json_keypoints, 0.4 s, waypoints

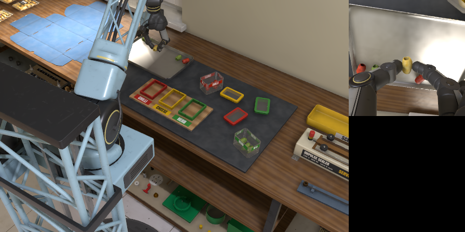R 789 282 90, 0 -2 -100, 3 100 -2, 16, tips 0 -20 176, 30 117 163, 0 20 178, -30 117 163. Base. Camera -444 -563 1119, 61 37 -70, 52 -86 0
{"arm": {"points": [788.6, 284.4, 210.1, 788.0, 264.2, 90.4, 789.1, 300.2, 89.8], "thumb": [0.0, -19.5, 175.7], "index": [30.3, 116.6, 163.1], "middle": [0.0, 19.8, 177.7], "ring": [-30.3, 116.6, 163.3]}, "base": [0.0, 0.0, 0.000]}

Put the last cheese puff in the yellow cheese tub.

{"arm": {"points": [719.8, 338.6, 243.1, 723.8, 328.5, 123.1, 715.6, 348.2, 123.1], "thumb": [0.0, -17.5, 175.1], "index": [30.3, 116.7, 162.9], "middle": [0.0, 17.0, 176.9], "ring": [-30.3, 116.8, 163.1]}, "base": [0.1, 0.0, 0.000]}
